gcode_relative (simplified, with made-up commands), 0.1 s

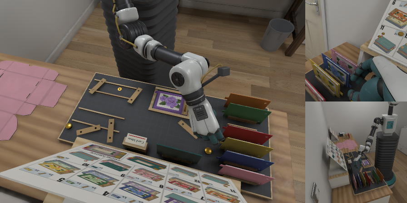R 631 -428 145, 42 23 -88, 63 -77 10, 19, tips 15 30 124, 23 63 125, 6 64 125, -10 40 66, -22 39 59. Base. Camera 621 -739 725, -34 41 -85, 80 60 -3

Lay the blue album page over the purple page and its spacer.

G91 G1 X8.0 Y-5.2 Z-0.8 A1.4 B-0.8 C-3.5 S18.3
